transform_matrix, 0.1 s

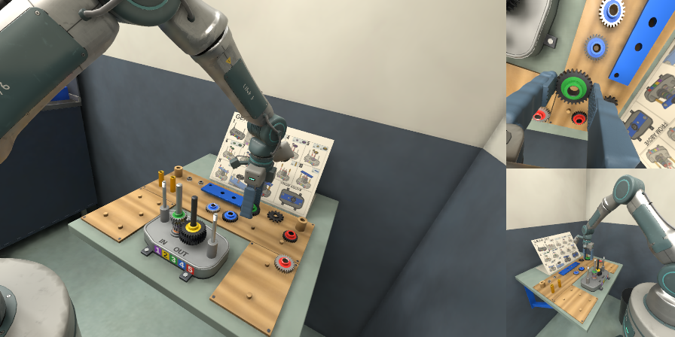R 485 -408 90, 9 -2 -100, 96 -27 9, 54. Base. Camera -104 -390 503, 89 0 -45, 8 -98 16
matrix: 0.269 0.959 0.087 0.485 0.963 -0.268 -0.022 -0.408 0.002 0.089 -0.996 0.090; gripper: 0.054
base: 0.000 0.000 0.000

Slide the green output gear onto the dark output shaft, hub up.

matrix: 0.288 0.954 0.080 0.463 0.958 -0.287 -0.017 -0.379 0.007 0.081 -0.997 0.137; gripper: 0.043
